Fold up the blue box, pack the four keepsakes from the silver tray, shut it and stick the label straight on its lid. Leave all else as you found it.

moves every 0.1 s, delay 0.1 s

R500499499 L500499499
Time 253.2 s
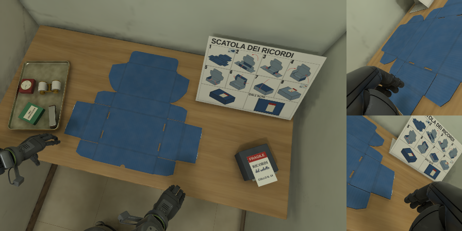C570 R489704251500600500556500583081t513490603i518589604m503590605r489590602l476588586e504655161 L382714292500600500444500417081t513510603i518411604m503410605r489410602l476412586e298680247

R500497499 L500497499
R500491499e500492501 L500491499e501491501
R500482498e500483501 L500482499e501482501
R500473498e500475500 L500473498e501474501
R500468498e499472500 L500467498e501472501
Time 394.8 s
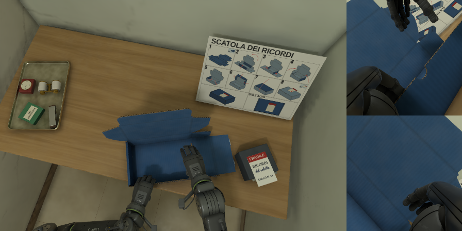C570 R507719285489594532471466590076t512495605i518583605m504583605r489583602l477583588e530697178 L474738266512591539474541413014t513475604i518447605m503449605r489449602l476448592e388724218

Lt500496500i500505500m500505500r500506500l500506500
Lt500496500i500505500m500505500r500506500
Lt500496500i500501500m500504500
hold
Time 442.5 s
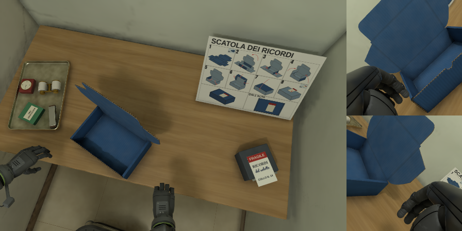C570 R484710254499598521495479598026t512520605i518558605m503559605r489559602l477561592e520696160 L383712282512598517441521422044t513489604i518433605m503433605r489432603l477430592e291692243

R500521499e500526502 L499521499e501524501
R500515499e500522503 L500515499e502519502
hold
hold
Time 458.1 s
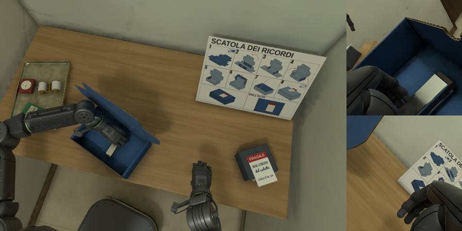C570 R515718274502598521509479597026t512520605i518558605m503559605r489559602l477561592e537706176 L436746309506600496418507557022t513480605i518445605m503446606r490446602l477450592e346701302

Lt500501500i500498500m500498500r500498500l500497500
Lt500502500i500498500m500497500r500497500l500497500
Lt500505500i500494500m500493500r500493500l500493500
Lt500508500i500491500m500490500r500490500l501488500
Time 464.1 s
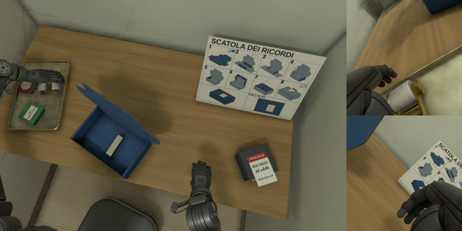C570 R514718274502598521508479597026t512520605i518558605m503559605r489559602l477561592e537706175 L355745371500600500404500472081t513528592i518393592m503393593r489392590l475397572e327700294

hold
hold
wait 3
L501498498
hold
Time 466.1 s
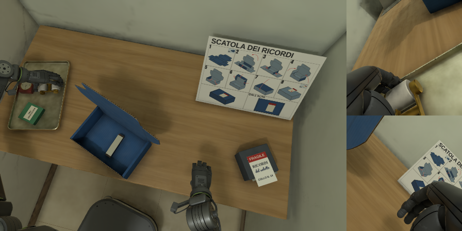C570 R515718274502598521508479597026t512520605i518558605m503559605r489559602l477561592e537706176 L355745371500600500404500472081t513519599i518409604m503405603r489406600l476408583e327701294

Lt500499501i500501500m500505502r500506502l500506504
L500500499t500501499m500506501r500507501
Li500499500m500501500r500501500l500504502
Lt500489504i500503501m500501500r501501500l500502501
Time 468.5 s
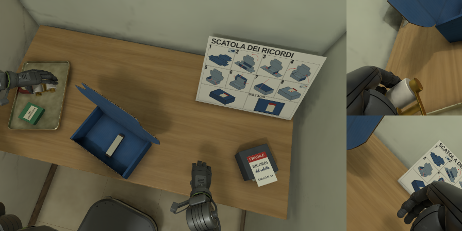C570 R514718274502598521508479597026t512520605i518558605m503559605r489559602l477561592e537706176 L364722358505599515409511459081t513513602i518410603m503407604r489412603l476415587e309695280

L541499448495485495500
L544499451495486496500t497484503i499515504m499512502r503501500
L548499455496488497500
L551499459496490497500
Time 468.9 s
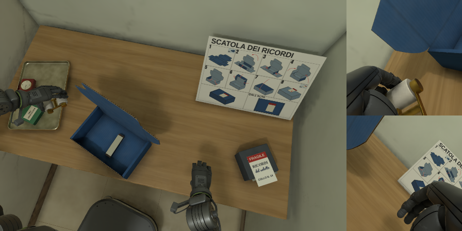C570 R514718274502598521508479597026t512520605i518558605m503559605r489559602l477561592e537706176 L379722341508599512419513443081t512514602i518410604m503408605r489412603l476415587e303696273

L553500463497491498500t502480503i500513501m500510499r499501500l500502501e515493517
L554500465497492498500t503482502i500508499m501507499r498501500l500507503e519492522
L553500467497493498500t502503499i501491498m501499499r498500499l500498499e524489525
L537500476498495498500t500507498i500493498m500502500r500503499l500497499
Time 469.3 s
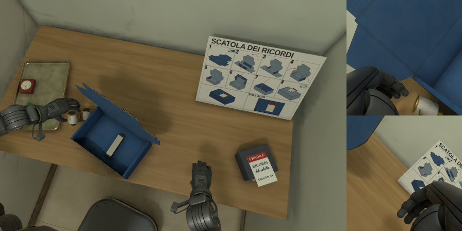C570 R515718274502598521509479597026t512520605i518558605m503559605r489559602l477561592e537706176 L397722328508599509426512434050t513489606i517429607m503423605r490414603l476419589e307694278

L519499487t500508498i500497499m500505500r500503499l500499500
Lt500500499i500502499m500505500r500505500l500501500
Lt500496500i500504500m500505500r500505500l500504502
Lt500495500i500504500m500505500r500506500l500505502
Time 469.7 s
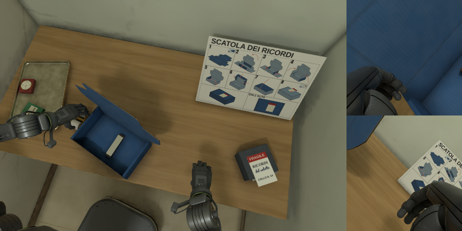C570 R515718274502598521508479597026t512520605i518558605m503559605r489559602l477561592e537706176 L405722324509599508429513431058t513496604i517424605m503427605r489418602l477417589e312692283

Lt500495500i500505500m500505500r500505500l500505502
Lt500496500i500504500m500505500r500505500l500505502
Lt500496500i500505500m500505500r500506500l500505501
Lt500496500i500505500m500505500r500505500l500505500
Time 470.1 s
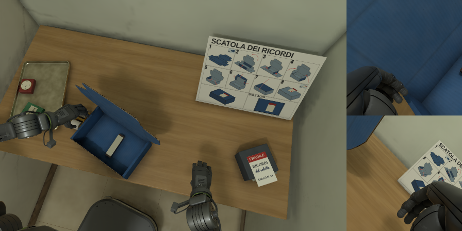C570 R515718274502598521509479597026t512520605i518558605m503559605r489559602l477561592e537706176 L405722324510599508428513431047t513491604i517429605m503433605r490425602l477425592e312692283

Lt500496500i500505500m500505500r500505500
L500499499t500496500i500505500m500505500r500505500l500503500
Lt500496500i500505500m500505500r500505500l499504500
Lt500496500i500505500m500505500r500505500l500505500
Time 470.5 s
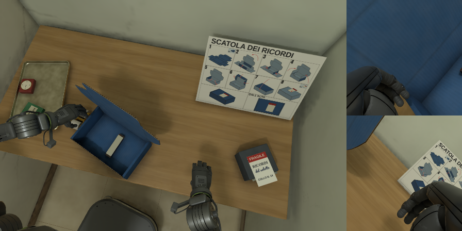C570 R515718274502598521508479597026t512520605i518558605m503559605r489559602l477561592e537706176 L405722324510599508428513431036t513486604i517435605m503439605r490431602l477431592e312692283

Lt500496500i500505500m500505500r500505500l500504500
Lt500496500i500505500m500505500r500505500l500504500
Lt500496500i500505500m500505500r500505500l500504500
Lt500496500i500506500m500505500r500505500l500504500
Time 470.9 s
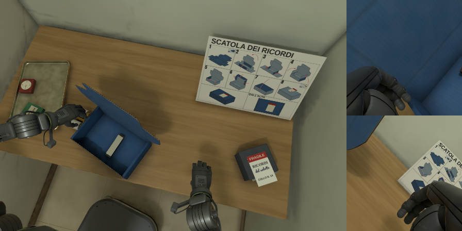C570 R515718274502598521508479597026t512520605i518558605m503559605r489559602l477561592e537706176 L405722324510599508428513431025t513481604i517442605m504445605r490438602l477436592e312692283

Lt500496500i500506500m500505500r500505500l500505500
Lt500496500i500506500m500505500r500505500l500504500
Lt500496500i500506500m500506500r500505500l500505500
Lt500496500i500506500m500506500r500505500l500505500
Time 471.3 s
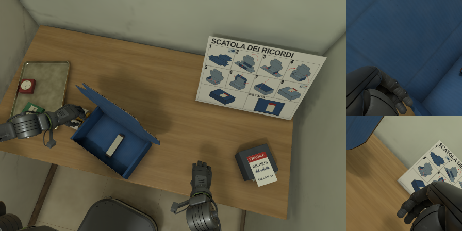C570 R515718274502598521508479597026t512520605i518558605m503559605r489559602l477561592e537706176 L405722324510599508428513431014t513477605i517449606m504451606r490444602l477442592e312692283

Lt500495500i500506500m500506500r500505500l500505500
Lt500495500i500506500r500505500l500505500
Lt500495500i500505500r500505500l500505500
Lt500502500i500494499m500493500r500498500l500498500
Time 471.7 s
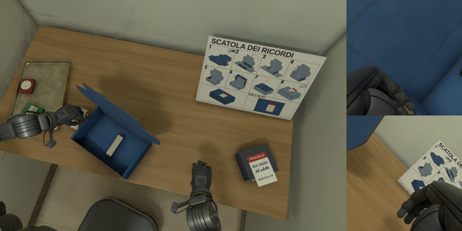C570 R515718274502598521508479597026t512520605i518558605m503559605r489559602l477561592e537706176 L405722324510599508428513431002t513471605i517455606m504458606r490450602l477448592e312692283

Lt500509500i500487500m500482502r500491500l501494500
Lt500514500i500482500m500479501r500485500l499488500
Lt500517500i500484500m500481500r500483500l499486501
Lt500518500i500484500m500484498r500487501l499481499
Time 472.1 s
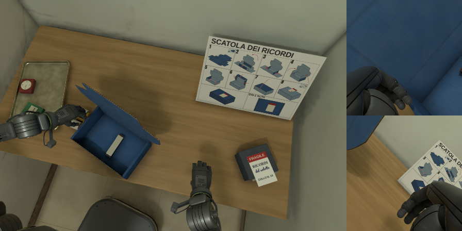C570 R515718274502598521508479597026t512520605i518558605m503559605r489559602l477561592e537706176 L405722324510599508428513431027t513480605i517442606m503440607r490440602l477440592e312692283

Lt500518500i500481500m500483499r500485500l499482497
Lt500518500i500479500m500485500r500484500l500484495
Lt500515499i500485499m500485500r500483499l501487494
Lt500516495i500482494m500481495r500482495l500485491
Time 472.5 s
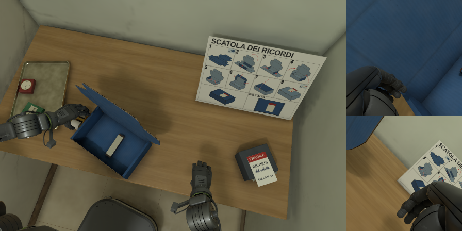C570 R515718274502598521508479597026t512520605i518558605m503559605r489559602l477561592e537706176 L405722324510599508428513431072t513503605i518417606m503420606r490420603l476418589e312692283

Lt500516493i500482491m500483493r500483493l500485489
Lt500519489i500477486m500481488r500480489l498485487
Lt497516489i500482487m500484489r500483489l498488487
Lt499511491m500489492
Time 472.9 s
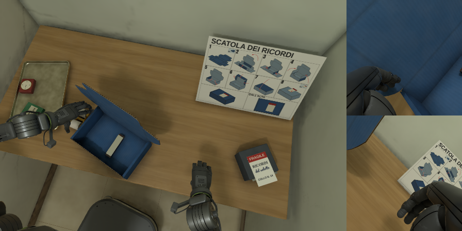C570 R515718274502598521509479597026t512520605i518558605m503559605r489559602l477561592e537706176 L405722324510599508428513431081t513524597i517398598m503397597r489397594l476401577e312692283

L496501501499497501500t500500499i501501499m500502502r500503502l500501501
L488503506498491502500t501495503i500505503r500505504l501502502
L480506512496485504500t500495504m500505504r500505504
L476509516495481505500t501497502
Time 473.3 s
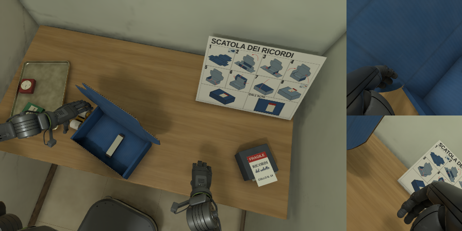C570 R515718274502598521508479597026t512520605i518558605m503559605r489559602l477561592e537706176 L403722325508599507432511427081t512526594i518395594m503396596r489395593l476401577e312692283

L476513516494481505500
L480521515495483505500
L486529513496487504500
L494536510
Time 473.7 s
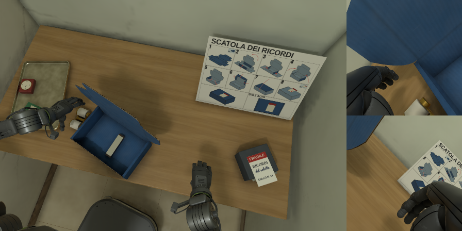C570 R515718274502598521508479597026t512520605i518558605m503559605r489559602l477561592e537706176 L395728330501600501449502414081t513525595i517397595m503396597r489396593l476401577e312693282

L499539506
L501537502
L500532500
L500526499
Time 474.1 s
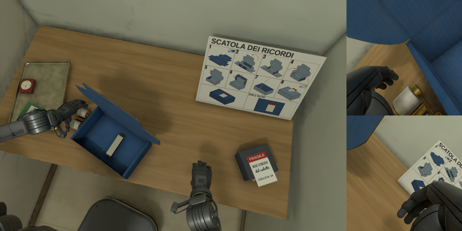C570 R515718274502598521508479597026t512520605i518558605m503559605r489559602l477561592e537706176 L394741333500600500453500412081t513525595i517397595m503396597r489396593l476401577e313696283

L499519499
L500511499
hold
hold
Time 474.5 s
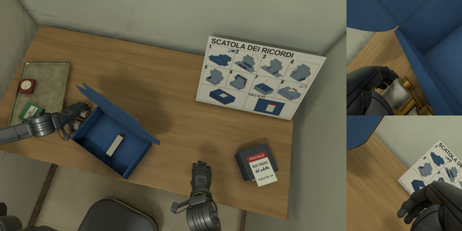C570 R515718274502598521508479597026t512520605i518558605m503559605r489559602l477561592e537706176 L394747333500600500453500412081t513525595i517397595m503396597r489396593l476401577e313699284

hold
L500499500500499500500i500502501m500502501r500501501l500502502
L501499501t499497503i500506504m500505504r500505503l500505504
Lr500505503
L501500501t500497502i500505503m500505503r500505503l500505504
Lt500497501i500505503m500506503r500504503l500505504
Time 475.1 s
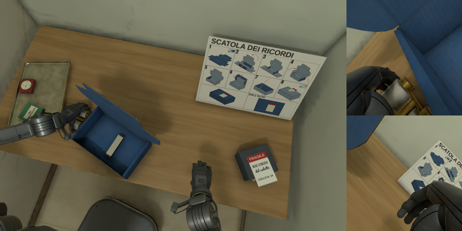C570 R515718274502598521509479597026t512520605i518558605m503559605r489559602l477561592e537706176 L394747333500600500454500411081t512522597i517401599m503400600r490400596l476406581e313699284

Lt500497501i500505503m500506503r500504503l500505504
Lt500496502m500505503r500504503l500505503
Lt500496502i500499499m500505502r500505503l500505503
Lt500497502m500505502r500505503
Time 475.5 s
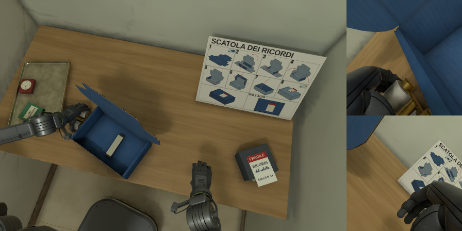C570 R515718274502598521508479597026t512520605i518558605m503559605r489559602l477561592e537706176 L394748334500600500454500411081t513518599i517405601m503407603r490405599l476411585e313699284

Lt500496502m500504501r500506502l500501501
L500497499t500496502m500499500r500506501
L500494499m500499500r500502500l500499499
L499486498t500491502i500503501m500503500e500493499
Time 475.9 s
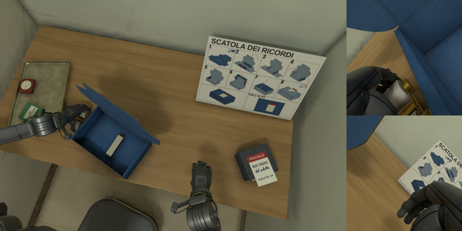C570 R515718274502598521508479597026t512520605i518558605m503559605r489559602l477561592e537706176 L394747333500600500454500411081t513515601i517404600m503409604r490411602l476414587e313699284

L499477498t500483504i500508503m500506501r500502501
L498470497t500479503i500510503m500508501r500504501
L498466496r500505502
L497463495t499480503i500508503m500509502r500506502
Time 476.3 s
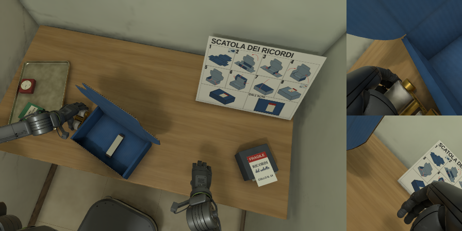C570 R515718274502598521508479597026t512520605i518558605m503559605r489559602l477561592e537705175 L394741333500600500454500411081t514511602i517407601m503409604r489410602l477415587e313696284

L496460494t498481503
L496460493i500509503r501505501
L496462493t497480503r501504501
L497473495
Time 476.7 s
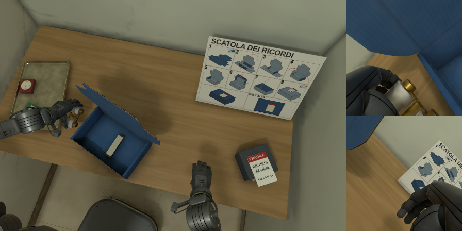C570 R515718274502598521508479597026t512520605i518558605m503559605r489559602l477561592e537705175 L393729331500600500454500411081t514511603i517407601m503409605r489411602l477415587e312693283

L498485497
hold
hold
hold
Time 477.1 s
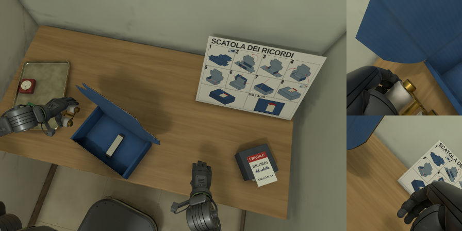C570 R515718274502598521508479597026t512520605i518558605m503559605r489559602l477561592e537706175 L392722330500600500454500411081t513511603i517407601m503409605r489410602l477415587e312692282

hold
hold
L500500499
hold
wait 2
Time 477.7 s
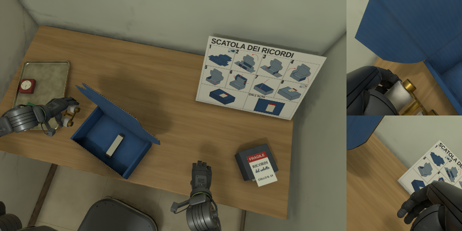C570 R515718274502598521508479597026t512520605i518558605m503559605r489559602l477561592e537705175 L392722330500600500454500411081t513510603i517407601m503409605r489410602l477415587e312692283

L516499488501502500500
L533499478501503500500e518493515
L547499469500504500500e528485521
L550499468500505500500e531476520
L550500467500505499500e536468518
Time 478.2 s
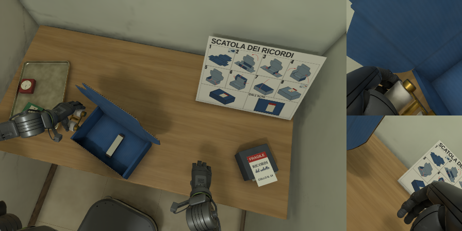C570 R515718274502598521509479597026t512520605i518558605m503559605r489559602l477561592e537706176 L401722325500600501451500413081t513510603i517407601m503409605r489410602l477414587e317690287

L549502468500505499500e539463515
L549505468500505500500e544465515
L549509469500505500500e548474515
L549512470500505500500e550484516
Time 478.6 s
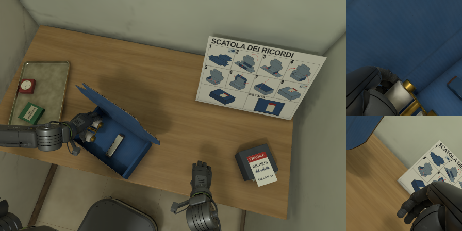C570 R515718274502598521509479597026t512520605i518558605m503559605r489559602l477561592e537706176 L419723314500600500446500416081t513510603i517407601m503409605r490410602l477414587e330678293

L548514471500504499500e552492515
L548516471500504499500e554490511
L546518472500504499500t498481502i500507502m501509501r500505501e555489507
L538524478500504499500e547495505
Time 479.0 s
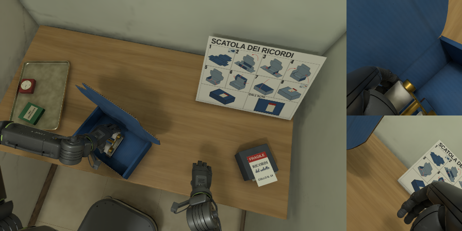C570 R515718274502598520509479597026t512520605i518558605m503559605r489559602l477561592e537706176 L436728304499600501442500418081t513510603i517407601m503409605r490410602l477414587e348673298

L527529485
L514532492
L505531497t497483502i500509503m501511501
L501525500
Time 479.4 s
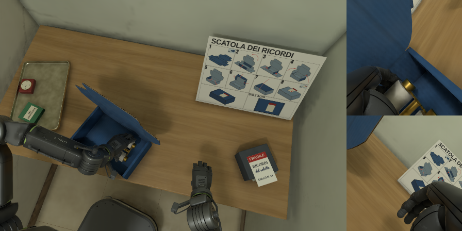C570 R515718274502598521509479597026t512520605i518558605m503559605r489559602l477561592e537706176 L447738298500600500439500420081t513509603i517406601m503408605r489409602l477414587e362673300

L499518500
L499510500
hold
hold
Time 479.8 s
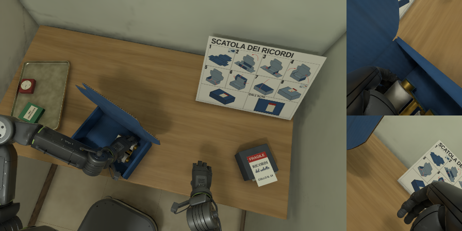C570 R515718274502598521508479597026t512520605i518558605m503559605r489559602l477561592e537706175 L448745298500600500439501421081t512510603i517406601m504408604r489409602l477414587e364678301

hold
L499504499t499488502i500507502m501508501r500504501
Lt500496501i500502501m500503501r500501500l500499500
Lt500501500i500499500m500499500r500499500
Lt500501500i500499499m500499499r500499499
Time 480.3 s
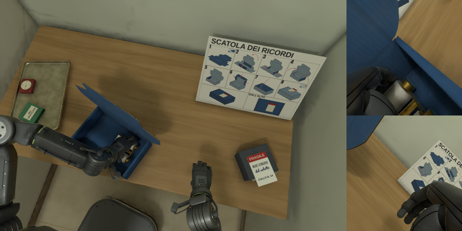C570 R515718274502598521509479597026t512520605i518558605m503559605r489559602l477561592e537706176 L448745298500600500439500420081t512510603i517405600m503408604r489409601l477414587e364678301

L498501500t500501500i500498499m500498499r500498499l500499499
Li500498498m500498498r500498498l500498499
L498499500500500500500t500503499i500494496m500495496r500495497l500494496
Lt501511494i500491494m500492494r501492495l500492494
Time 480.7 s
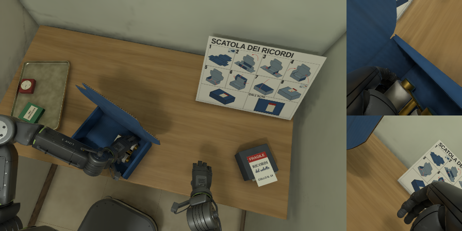C570 R515718274502598521509479597026t512520605i518558605m503559605r489559602l477561592e537706175 L448746298500600500439500421081t512513602i517403599m503405603r489406600l477412586e364679301

Lt499509495m500493495r501494496
Lt498505496i500497498m500498498r500497498l500496497
Lt500500499i500501501m500501501
Li501503503l499497498
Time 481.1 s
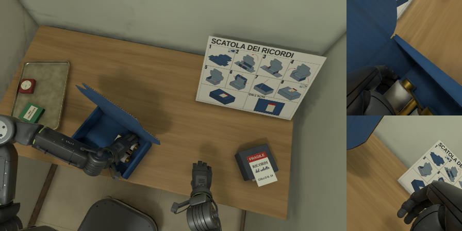C570 R515718274502598521509479597026t512520605i518558605m503559605r489559602l477561592e537706175 L448746298500600500439500421081t511522597i517395594m503398597r490399596l477407582e364679301

Li501504503m500501501l499497497
Lt501500500i500504503
Li500503502
hold
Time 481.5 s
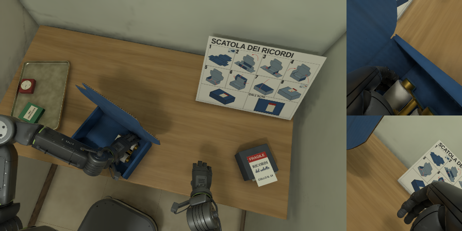C570 R515718274502598521509479597026t512520605i518558605m503559605r489559602l477561592e537706175 L448746298500600500439500421081t512521597i518399597m503399599r489399596l477404580e364679301

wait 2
L499497499
L499485499
L499469499500500499500e494482494
L498452499502500496500e486476492
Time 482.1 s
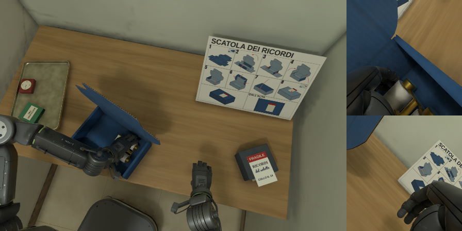C570 R515718274502598521509479597026t512520605i518558605m503559605r489559602l477561592e537706175 L448745298500600500439500421081t513521597i518400598m503400599r489399596l477405580e364678301

L495444500503500492500e477476490
L480449506504499490500e460484490
L463462513504498491500e445495489
L448479519504497494500e434507488
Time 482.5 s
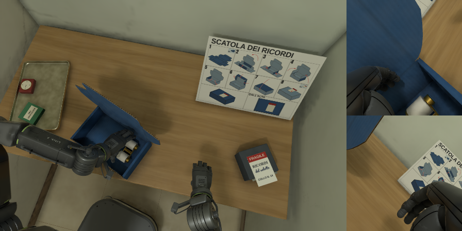C570 R515718274502598521509479597026t512520605i518558605m503559605r489559602l477561592e537706175 L446727299507600503440507421081t513521597i518400598m503400599r489399596l477405580e356670298

L440492522503496498500e434513484
L437499524502495500500
L436502524502495501500
L436502524502495502500
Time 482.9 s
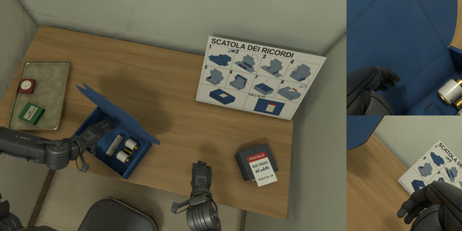C570 R515718274502598521508479597026t512520605i518558605m503559605r489559602l477561592e537706175 L428722306512599508444513418081t513521597i518400598m503400599r489399596l477405580e333673293

L436502524502496502500
L436502524502495502500
L436502524502495502500
L436502524502495502500
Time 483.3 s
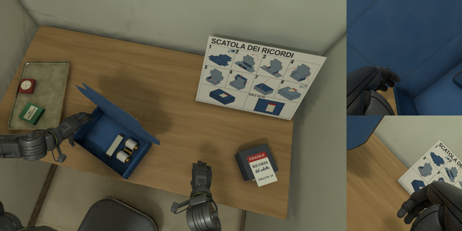C570 R515718274502598521508479597026t512520605i518558605m503559605r489559602l477561592e537706176 L406723314511599511448515416081t513521597i518400598m503400599r489399596l477405580e313684282

L436502524502495502500
L436502524502495502500
L437502524502495502500
L437502524502495502500
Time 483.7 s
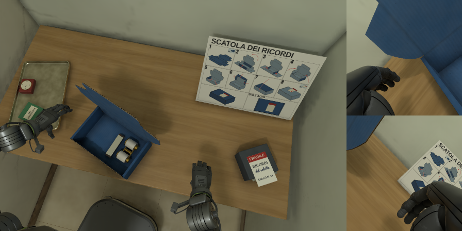C570 R515718274502598521508479597026t512520605i518558605m503559605r489559602l477561592e537706176 L384723323509599513452516414081t513521597i518400598m503400599r489399596l477405580e299696268

L437502524502496502500e486525469
L436502524502496502500e489524472
L437501523502495501500e492522476
L437501523502495501500e495516481
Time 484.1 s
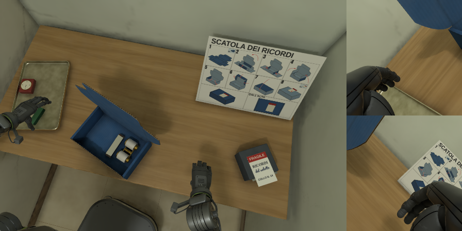C570 R515718274502598521508479597026t512520605i518558605m503559605r489559602l477561592e537706176 L362724331507598516456517412081t513521597i518400598m503400599r489399596l477405580e294705256

L441501522502495502500e496512485
L458501515502497502500
L479500507
L494499502
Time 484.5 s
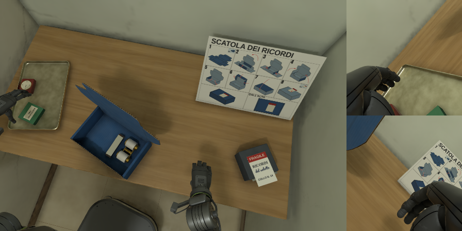C570 R514718274502598521508479597026t512520605i518558605m503559605r489559602l477561592e537706176 L341725339505598518461518410081t513521597i518400598m503400599r489399596l477405580e292710250

hold
hold
hold
hold
L500514500494501501500t500497502i500502501m500502501r500504503l500501501
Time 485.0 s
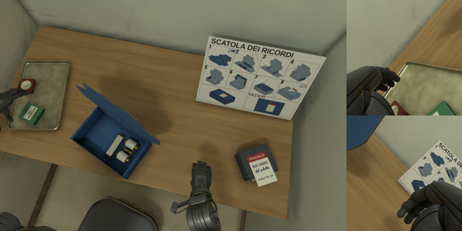C570 R515718274502598521508479597026t512520605i518558605m503559605r489559602l477561592e537706176 L340725340504598519461519410081t513521597i518400598m503400599r489399596l477405580e292710250

L500528501488503503500t500495503i500504502
L500539501485504504500t500499501i500503502r500502501
L500539501487504504500t500497501i500502501r500501500
L500535500491502502500t500491503i500505502m500503501
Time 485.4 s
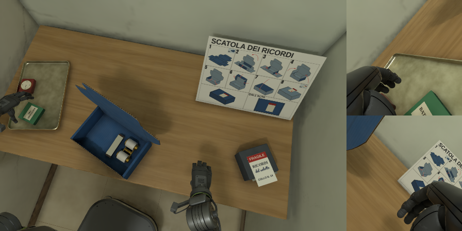C570 R515718274502598521508479597026t512520605i518558605m503559605r489559602l477561592e537706176 L340734340501600506458506410081t513518599i518403600m503401600r489403598l477406581e293708252

L500529499496501501500t500499500i500501500m500501500
L500523499t500494502i500504502m500503501
L500518499t500505498i500497499m500500501
L500511499t500498501i500501500
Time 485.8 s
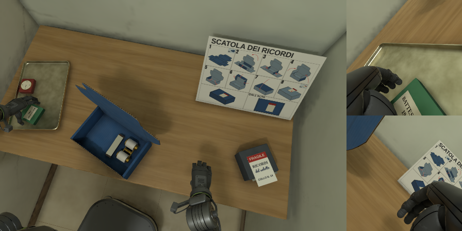C570 R514718274502598521508479597026t512520605i518558605m503559605r489559602l477561592e537706176 L340745340500600500456500410081t512513601i518407601m503404601r489403598l477406581e293706254

Lt500505499i500497499
Lt500503499
hold
hold
